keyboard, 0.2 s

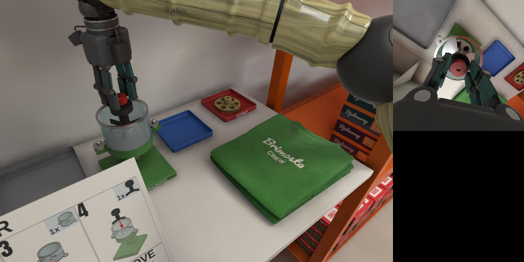R -186 301 510, -1 100 -1, 58 1 82, 42. Base. Camera 558, -1 63 78, 100 2 0

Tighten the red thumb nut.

> q22
